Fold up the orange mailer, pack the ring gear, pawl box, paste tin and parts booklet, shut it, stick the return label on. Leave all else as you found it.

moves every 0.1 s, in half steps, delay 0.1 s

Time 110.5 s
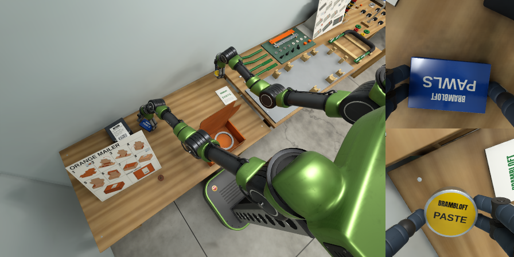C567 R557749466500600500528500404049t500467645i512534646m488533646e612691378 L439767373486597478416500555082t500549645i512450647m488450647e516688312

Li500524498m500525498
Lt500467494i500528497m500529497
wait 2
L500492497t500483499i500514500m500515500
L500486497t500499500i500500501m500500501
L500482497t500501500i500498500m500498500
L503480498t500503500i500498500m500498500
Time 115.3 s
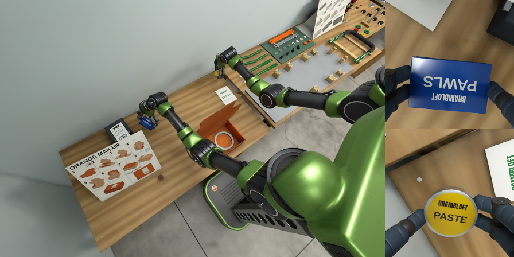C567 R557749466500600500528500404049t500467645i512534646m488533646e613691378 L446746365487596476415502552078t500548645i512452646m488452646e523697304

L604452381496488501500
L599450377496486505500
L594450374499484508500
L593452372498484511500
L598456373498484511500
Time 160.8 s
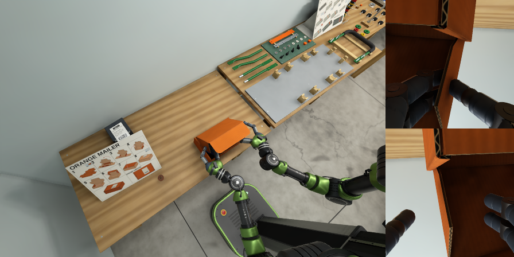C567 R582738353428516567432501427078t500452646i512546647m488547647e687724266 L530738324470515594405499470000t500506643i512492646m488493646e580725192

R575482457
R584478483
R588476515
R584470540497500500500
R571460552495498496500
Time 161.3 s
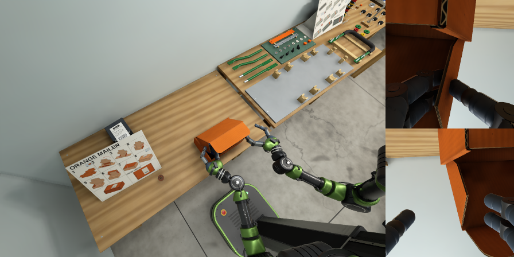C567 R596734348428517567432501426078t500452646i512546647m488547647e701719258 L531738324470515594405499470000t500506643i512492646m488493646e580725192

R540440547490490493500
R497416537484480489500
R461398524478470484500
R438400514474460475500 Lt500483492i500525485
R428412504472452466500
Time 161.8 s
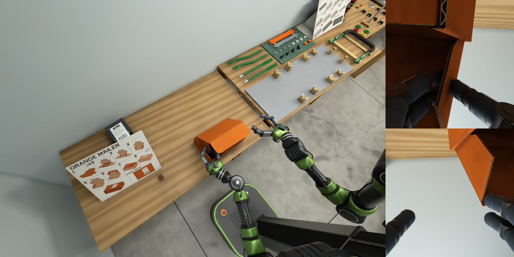C567 R601720357423528557440498420078t500452646i512546647m488547647e693719248 L531738324470515594405499470000t500506643i512492646m488493646e580725192

R417436489472440456500
R409458475472430449500
R403476467474422445500
R401488464476418443500
R403494463480416443500
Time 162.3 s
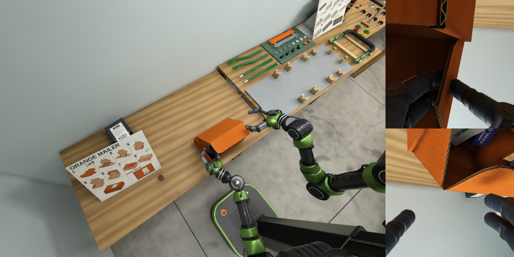C567 R583710353422561514478493403078t500452646i512546647m488547647e670727272 L531738324470515594405499470000t500506643i512493646m488493646e580725192

R407498462484416445500
R413502463488414447500
R415504463490414450500
R414510464488420454500
R414516464485430459500t500501500i500499500m500499500
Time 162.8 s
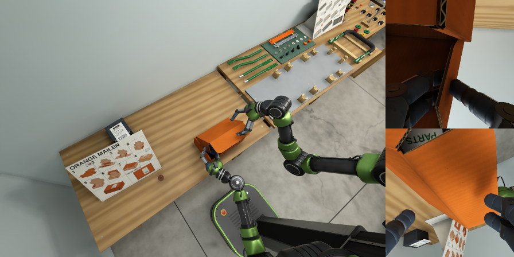C567 R565711345457585468532482407078t500452646i512546647m488547647e643721300 L530738324470515594405499469000t500506643i512493646m488493646e580725192

R433530470486452471500t500503500i500498500m500498500
R463546480495474486500t500500499i500499500m500499500
R490554487504490499500t500504500i500497500m500497500
R504552492513498508500t500500499i500501500m500500499
R507538492514500509500t500499500i500501500m500501500
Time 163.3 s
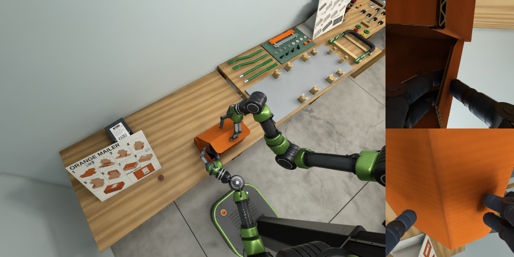C567 R555718340481587455552470420074t500453645i512545647m488545647e630714306 L530738324470515594405499470000t500506643i512493646m488493646e580725192

Rt500499500m500501500 Lt500483493i500525484m500523486
hold
hold
hold
Ri500499500
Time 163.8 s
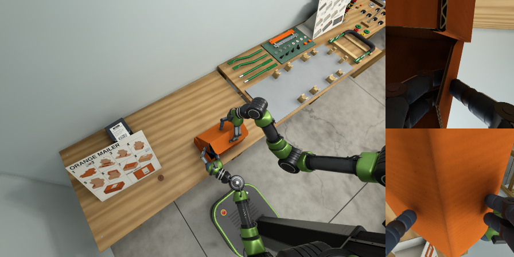C567 R556723339478589460553477418075t500454645i512546647m488546647e634717302 L530738324470515594405499470000t500506643i512493646m488493646e580725192

Lt500489495i500517490m500516491
Lt500497499i500504498m500504498
Lt500501500i500499500m500499500
Lt500503500i500498500m500498500
Lt500504500i500497500m500497500
Ri500498500 Lt500505500i500495499m500494499
R502500499 Lt500511501i500492500m500491500
Lt500508501
Li500495501
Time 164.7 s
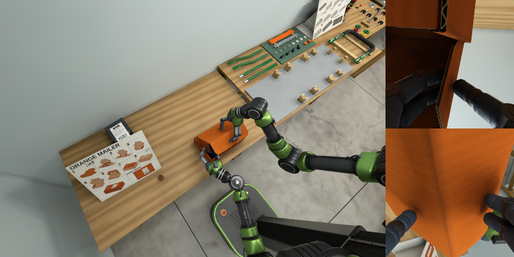C567 R556723339478589460553477418075t500454645i512546646m488546647e634717302 L530739324470515594405499470011t500514644i512486646m488486646e580725192

Lt500502501
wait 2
Ri500497500
hold
L504498489
L512492466
L521488437
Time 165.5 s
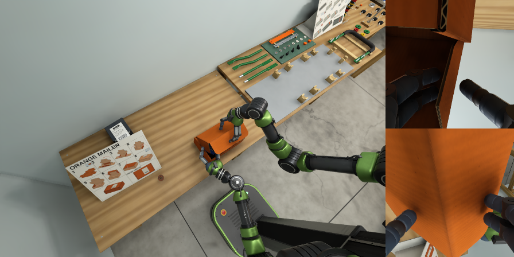C567 R556723339478589460553477418075t500454645i512546646m488546647e634717302 L530738324470515594405499470021t500520645i512481647m488481646e580725192

L528484417
L520484413495500496500
L489486431480502483500
L455488453466504468500
L429490488453506457500
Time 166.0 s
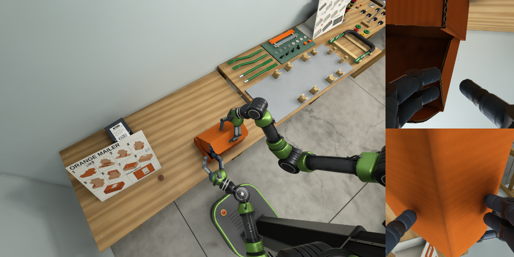C567 R556723339478589460553477418075t500454645i512545646m488546647e634717302 L533736309470520593405501470021t500520645i512481647m488481646e583720178

Ri500498501 L415496526448508449500
L408506563441510444500
L406514592436514440500
L405520607435514439500
L409522615434514437500
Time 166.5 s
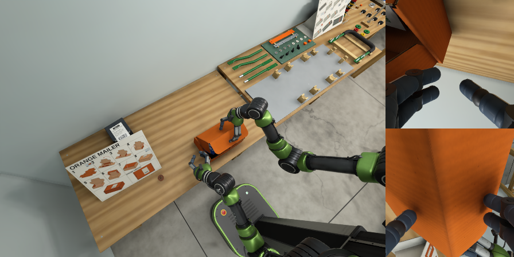C567 R556723339478589460553477418075t500454645i512546647m488546647e634717302 L516738315488559580408523469021t500520645i512481647m488481646e581727205

L417526616435512439500
L444534616440510445500
Ri500497499 L469544613447508452500
L499552606453506460500
L517554594461504467500
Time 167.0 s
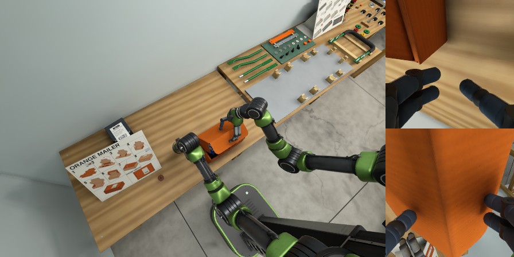C567 R556723340478589460553477418075t500454645i512546647m488546647e634717302 L502746338525585547419544462021t500520645i512481647m488481646e550715250

R503502498502500503500t500501500i500498500m500499500 L533552578467504472500
R507512490513500510500i500498500 L547542550479502481500
R513524483525500517500i500499500 L557530523
R515530479535502524500t500506500i500495500m500496500 L564520502
R513528480541502525500m500496500 L561514495
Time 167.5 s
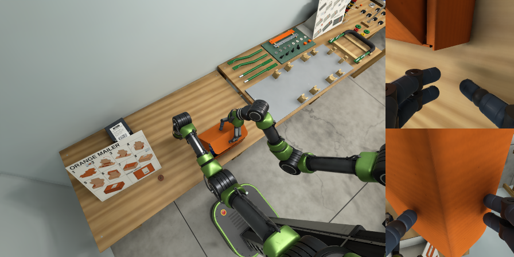C567 R556724339475590463553481418074t500454645i512545646m488545647e637719299 L507756353542587528427550454021t500520645i512481647m488481646e542699271

R509526486541500525500 L544508495
R504524492538500524500m500498500 L523506498
R502524499535500524500 L507502500
R500520500534500522500
R500516500534500522500t500505499i500493500m500495499
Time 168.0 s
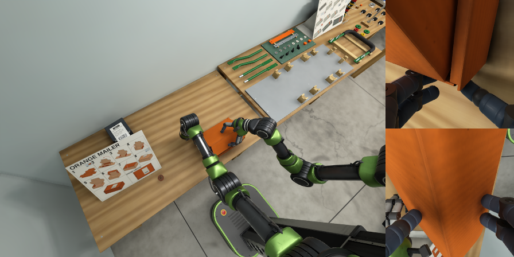C567 R558729337460591487554512416065t500460645i512542646m488541647e651725286 L516758352542587527427550453021t500520645i512481647m488481646e546702269

R502514499533500521500
R502514499530500520500t500505500i500493500m500495500
R502516499530500520500t500504500i500493500m500496500
R502524496533500521500t500504500i500493500m500496500
R506534491534500522500t500505500m500496500
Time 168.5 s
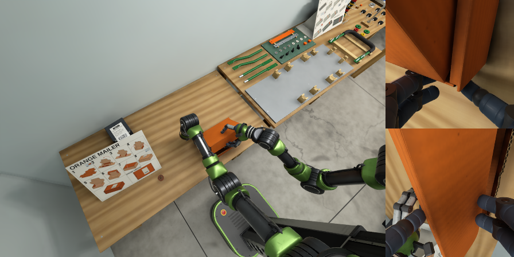C567 R557732338447584508549539422054t500465645i512538646m488535646e663727278 L516758352542587527427550453021t500520645i512481647m488481646e546702269

R510542483530500520500i500494500m500496500
R515544479521498515500t500505500i500494500
R511540482500498500500i500494500m500497500
R506534488475500483500
R501528494448500466500
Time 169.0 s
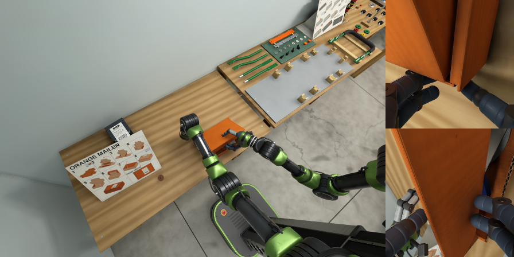C567 R559739335438575522544557431049t500467645i512535646m488531646e675727271 L516758352542587527427550453021t500520645i512481647m488481646e546702269

R500524497428500454500
R504524492416498447500
R506524485418498446500t500501500
R508524484432498456500i500496500m500499500
R508520487455498469500t500499500i500499500
